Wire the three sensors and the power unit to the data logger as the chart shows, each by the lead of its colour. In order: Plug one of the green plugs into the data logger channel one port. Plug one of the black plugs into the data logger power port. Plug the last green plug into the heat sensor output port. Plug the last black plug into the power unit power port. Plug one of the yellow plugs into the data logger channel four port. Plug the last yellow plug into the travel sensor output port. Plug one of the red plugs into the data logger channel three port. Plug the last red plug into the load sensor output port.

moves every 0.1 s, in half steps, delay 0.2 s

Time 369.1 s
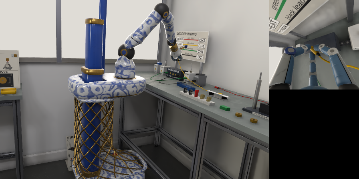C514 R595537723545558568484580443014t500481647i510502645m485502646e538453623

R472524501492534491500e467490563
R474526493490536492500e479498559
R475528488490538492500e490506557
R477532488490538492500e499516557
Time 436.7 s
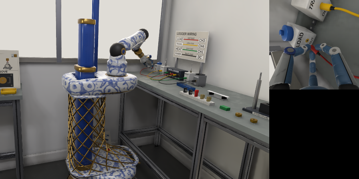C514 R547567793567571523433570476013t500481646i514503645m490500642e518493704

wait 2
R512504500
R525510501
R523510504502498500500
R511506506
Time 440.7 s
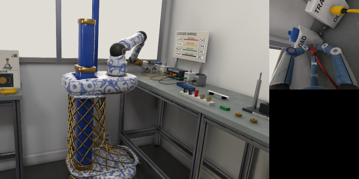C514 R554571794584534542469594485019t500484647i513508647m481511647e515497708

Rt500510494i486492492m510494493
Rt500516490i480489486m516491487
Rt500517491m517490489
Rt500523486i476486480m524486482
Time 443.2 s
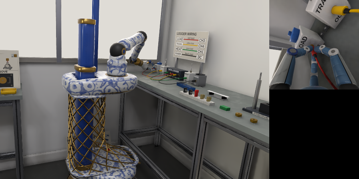C514 R554570795584534542469594485008t500488645i507504643m487508644e515497708

R514504512
R515506515
R516510517
R517510513
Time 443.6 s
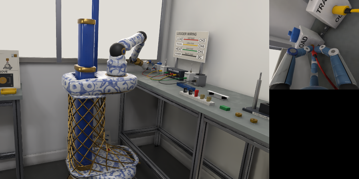C514 R555570795584534542469594485008t500489644i507505643m488509644e515498708

R520510506
R519504504
R520498506
R516498511
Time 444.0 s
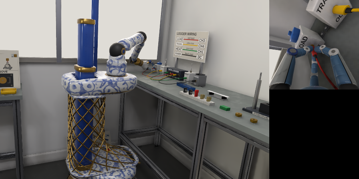C514 R555570795584534542469594485008t500489644i507505643m488509644e515498708

R513500516
R513502514
R514506512
hold
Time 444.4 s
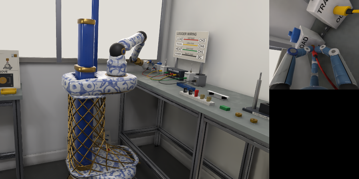C514 R555570795584535542469594485008t500489644i508505643m488510644e515498708

R516506511
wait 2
R505506505
R498504500
R496504501
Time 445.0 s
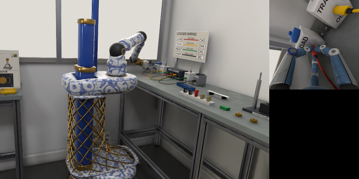C514 R555570795584534542469594485008t500489644i508505643m488510644e515498708

hold
hold
Rt500490499i506503499m493504499
Rt500491497i507504499
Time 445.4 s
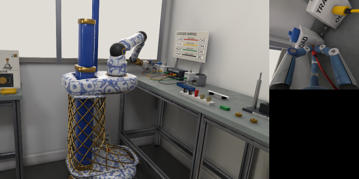C514 R555570795584534542469594485008t500488644i508504643m488509644e515497708

Rt500491497
Rt500488499i506506499m492505500
Rt500492502i509506501m496502501
Rt500495504i506504503m499500502
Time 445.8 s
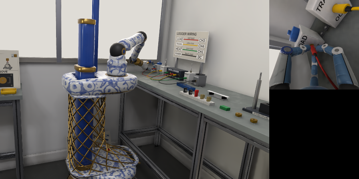C514 R554571796584534542469594485025t500478642i514508642m481512643e515498708

Ri503502504m501498503
Rt500500503i500500503
Ri499499502
Rt500499501m501499501
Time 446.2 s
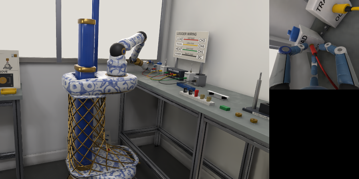C514 R554571795584535542469594485034t500472646i520512645m480512646e515498708

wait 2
R497500496t500503500i498499500m502499500
R493500495t500509500i494496500m506496500
Rt500512500i491495500m509494500
R498498498t500512500i496498500m504497500
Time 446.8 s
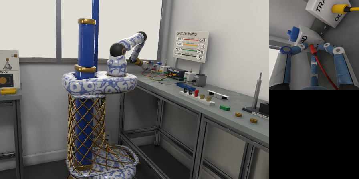C514 R554571795584534542469594485029t500475647i518510646m482511647e515497708

Rt500505500i496498500m505497500
Rt500501500i499499500m501500500
Rt500509495i488493493m513493493
Rt500517490i480488486m521488485
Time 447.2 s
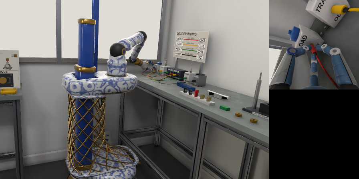C514 R553571795584534542469594485014t500483647i512507647m488507647e515497708

Rt500514492i484491489m517490488
Rt500516491i482490488m519489487
R500500502t500519490i478488485m522487484
R503500504t500521487i475486481m525485480
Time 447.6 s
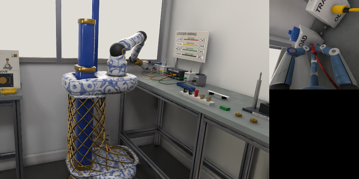C514 R554571795584534542469594485009t500485645i510505645m490506645e515497708

R507500505t500520489i477486483m524485482
R511500506t500521488i476485482m525485481
R514500508t500522486i474484478m528483477
R516500509
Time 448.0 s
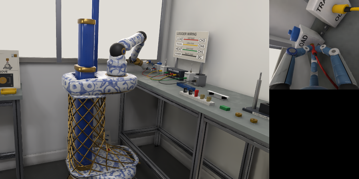C514 R554570795584534542469594485008t500487645i509506645m490506645e515497708

R518500507t500522487i474483478
R521500504t500521488i474483479m527482477
R522504506
R518506511
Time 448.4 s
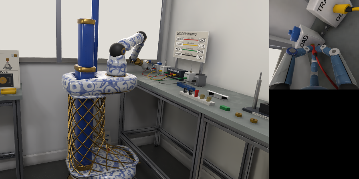C514 R554570796584535542469594484008t500488644i509507644m490507645e515497708

hold
R514502508
hold
hold
R506502501
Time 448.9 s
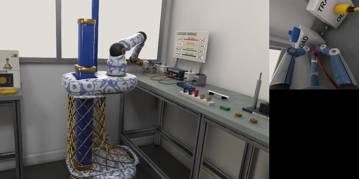C514 R555570796584534542469594485008t500487644i509506644m491507645e515498708

R498502498
R498502498
Rt500522486i473484478m528483477
hold
hold
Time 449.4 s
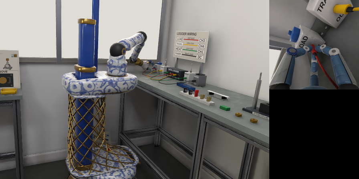C514 R555570796584534542470594485008t500486645i509506644m490506645e515498708

Rt500512494i485492491m515491490
Rt500500501i499500500m501500500
Rt500499500i501500500m499500500
Rt500499500i501501500m499501500
Rt500499499i501501499m499501499
Rt500498499i502501499m498501499
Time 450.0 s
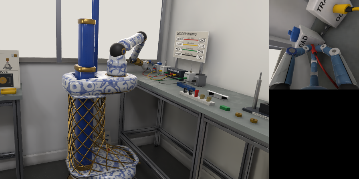C514 R554571796584534542469594485013t500484646i512507645m488507646e515498708

Rt500494500i506504500m493504500
Rt500492501i507504501m493504501
Rt500494501i506503502
Rt500499501
Ri502501501
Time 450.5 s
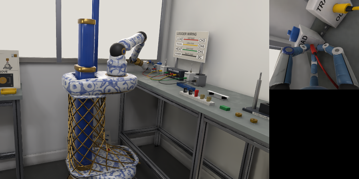C514 R554571796584535542469594485027t500476646i518510645m482511646e515498708

Rm499500501
R500498500
R500494498
R497488496
R493480495
